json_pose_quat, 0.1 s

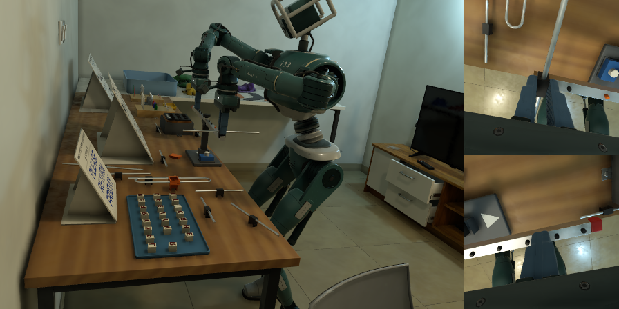R 393 -158 176, 0 -1 -100, -2 -100 1, 0. L 401 247 182, 1 0 -100, -2 -100 0, 13. Base. Camera 797 1496 509, -32 -90 -30, -95 30 11
{"right": {"position": [0.393, -0.158, 0.176], "rotation": [0.006, 1.000, -0.011, 0.001], "gripper": 0.000}, "left": {"position": [0.401, 0.247, 0.182], "rotation": [0.001, -1.000, 0.009, -0.003], "gripper": 0.013}, "base": [0.000, 0.000, 0.000]}

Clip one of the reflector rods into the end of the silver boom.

{"right": {"position": [0.393, -0.159, 0.175], "rotation": [0.007, 1.000, -0.011, 0.001]}, "left": {"position": [0.401, 0.247, 0.180], "rotation": [0.001, -1.000, 0.009, -0.001], "gripper": 0.000}, "base": [0.000, 0.000, 0.001]}
